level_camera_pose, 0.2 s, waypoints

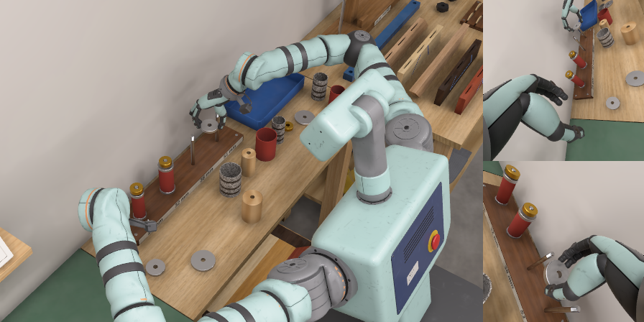R -48 1194 1262, 0 100 0, -99 0 13, 40, tips 12 13 105, 18 66 105, 3 66 105. L -207 1098 852, 0 100 -1, 9 -1 -100, 49, tips 12 -9 105, 18 -70 106, 3 -70 105. Base. Camera 1350, 2 72 69, 100 -3 0
R488799566500600500401500513040t500500500i500500500m500500500 L448775463500600499509499400049t500500500i500500500m500500500 B500500500

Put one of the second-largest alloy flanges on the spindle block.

R479798563500600500402500519026t501509499i500494499m500497499
